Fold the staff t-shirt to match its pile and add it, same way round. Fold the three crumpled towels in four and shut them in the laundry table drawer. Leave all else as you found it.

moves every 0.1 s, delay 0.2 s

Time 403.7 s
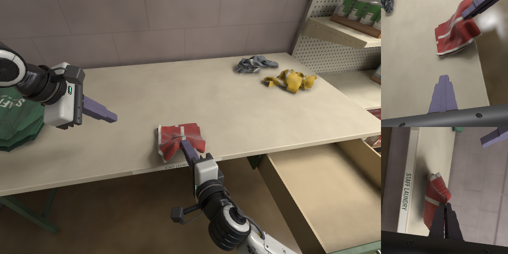C544 R495603343467519593497402520003e580610247 L445586349529584546516543411000e386564263 E490544

R500478512493501499500
R500477511493502499500
R500477511493502499500
R500477511493502499500
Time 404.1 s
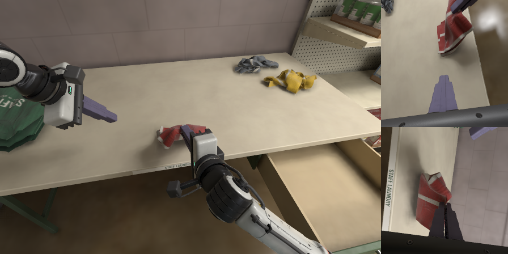C544 R495593348470530590496405530003e573608259 L445586349529584546516543411000e386564263 E490544

R501478512492503499500
R507478512492505499500
R514477512492506499500
R518477512492508500500
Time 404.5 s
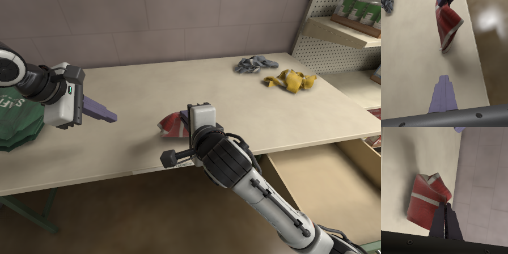C544 R495583353474541587496409541003e563604271 L445586349529584546516543411000e386564263 E490544

R518478512492509500500
R518478512492508500500
R518477512493508500500
R518477512493508500500
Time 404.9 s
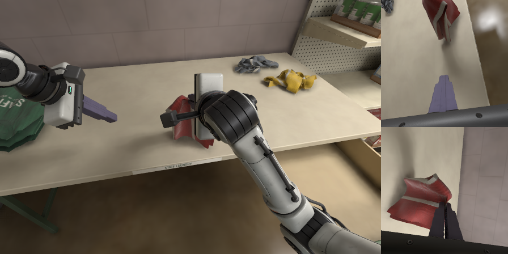C544 R503573359484551584501415552003e555596283 L445586349529584546516543411000e386564263 E490544

R520479511493509500500
R528487507494510501500
R537496504496511501500
R541499502497511501500e501502499
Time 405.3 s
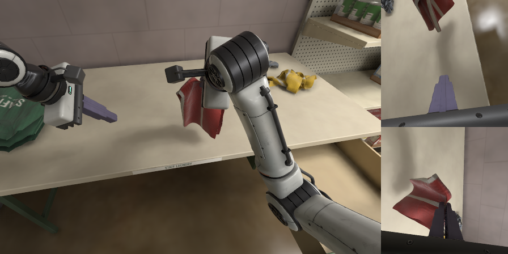C544 R512564363494560579509421561003e551587292 L445586349529584546516543411000e386564263 E490544

R538499502498510501500e481507490
R523501501498507500500e479506490
R508501500
hold
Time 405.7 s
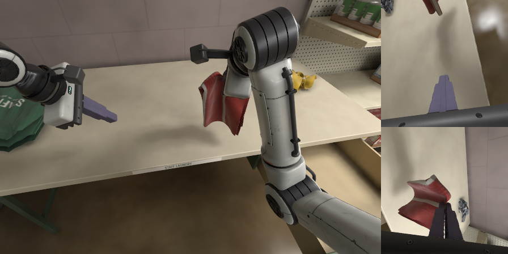C544 R528563364504564577520424562003e546588290 L445586349529584546516543411000e386563263 E490544

hold
hold
hold
R517499501499504501500e488502496
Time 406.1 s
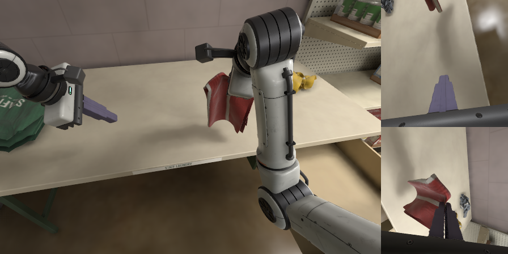C544 R529564364506564576520424562003e546589290 L445587349529584546516543411000e386564262 E490544

R535499501498509502500e480501494
R541501500497511502500e482498496
R542501501497512501500e488496500
R542500501497512500500e494494504
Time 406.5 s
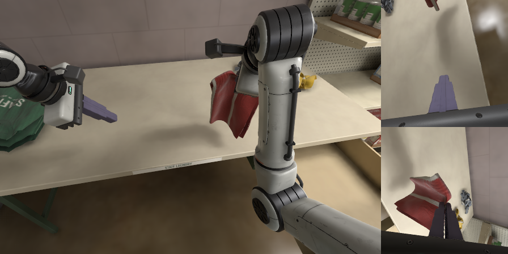C544 R538563365510566574527426562003e540588288 L445586349529584546516543411000e386563263 E490544

R541500501497512500500e498493506
R541500501497512501500e501492507
R541500501497511501500e504492508
R541499500497511501500e507491509 L500500500
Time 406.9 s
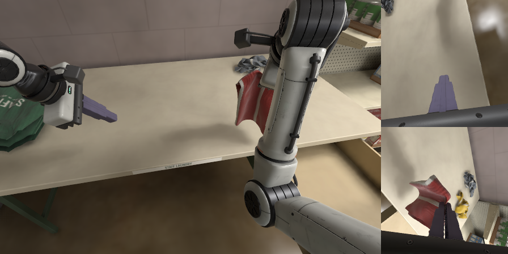C544 R557563365522570568539430560003e539585291 L445586349529584546516543411000e386563263 E490544

R540499499497511501500e504491509
R536501495498510501500e495492505
R533504491499509501500e491495501
R532505488499508501500e498498501
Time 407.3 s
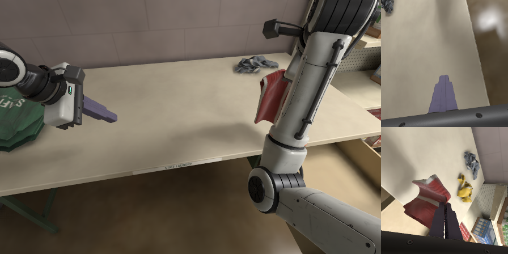C544 R575564365531574561550433556003e539581294 L445586349529584546516543411000e386564263 E490544

R532505488499508501500e501498502
R532505488499508502500e500496503
R531504488499508502500e497493504
R531504488499508501500e498493504
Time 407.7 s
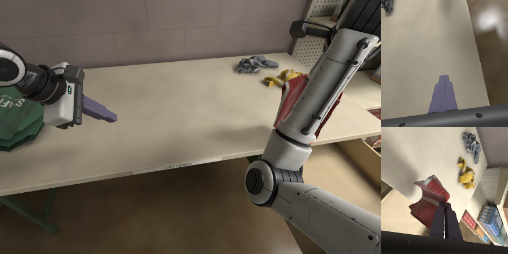C544 R589566359536575555558436550003e539580295 L445586349529584546516543411000e386563263 E490544

R531505488499508501500e504495505
R532505488499508501500e503493506
R531505488498508501500e504492506
R531504488499508501500e506492506
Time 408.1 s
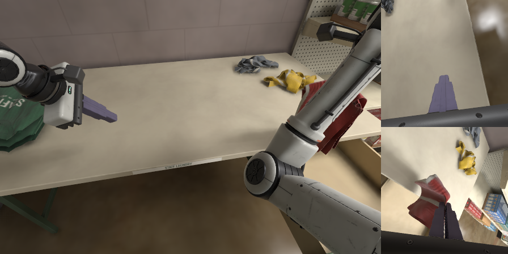C544 R603568354540577550565438544003e539577297 L445586349529584546516543411000e386563263 E490544

R532505488499508502500e505490507
R531505488499507502500e505488508
R531504488499507501500e504487508
R531504488499508501500e509490508
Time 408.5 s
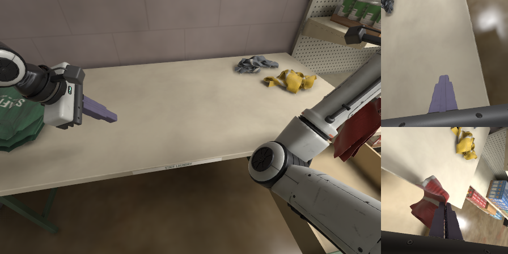C544 R617570349543579544571441537003e542572300 L445586349529584546516543411000e386564263 E490544

R531505488498508501500e516495507
R531505488499508501500
R529504489499507501500
R518502493500505501500
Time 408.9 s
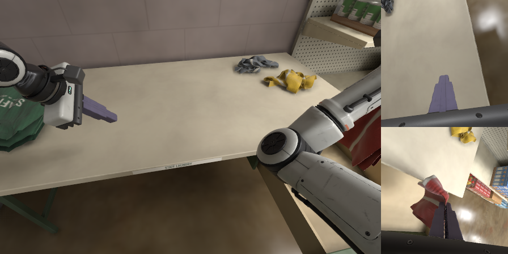C544 R630572343546581537576443530003e548569303 L445586349529584546516543411000e386563263 E490544

hold
R500500500500500500500
hold
hold
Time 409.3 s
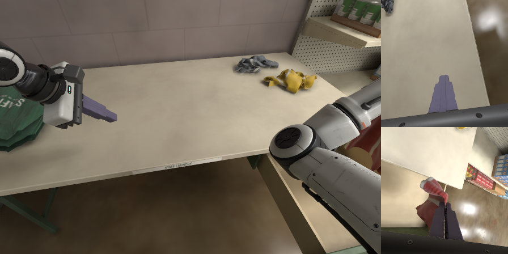C544 R637573341547582534579444526003e551568304 L445586349529584546516543411000e386563263 E490544

hold
E498500
E482500
E455500
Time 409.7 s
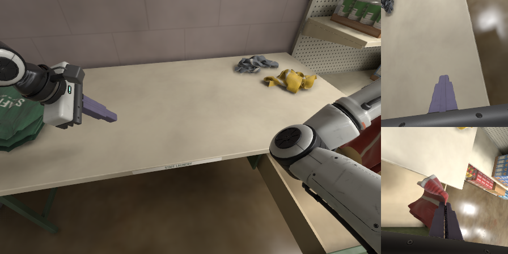C544 R637573341547582534579444526003e551568304 L445586349529584546516543411000e386563263 E490544

E430500
E421500
E434500
hold
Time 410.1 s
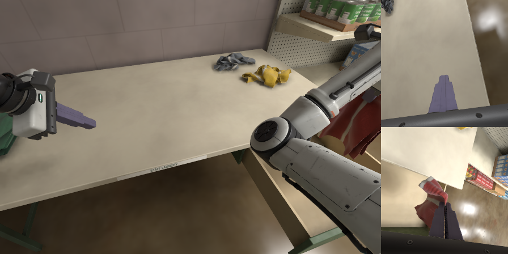C544 R612573366539582542572444541003e535568313 L422586336520584551534543416000e382563240 E479544

hold
hold
hold
hold
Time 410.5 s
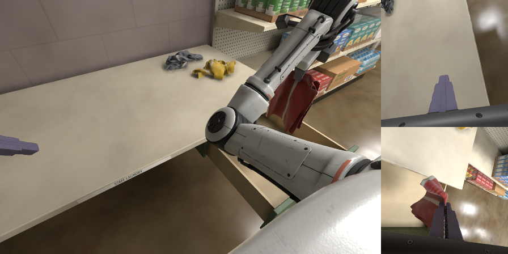C544 R585573384531582549564444553003e520568318 L404586320510584554548543424000e382563219 E468544

hold
hold
hold
hold
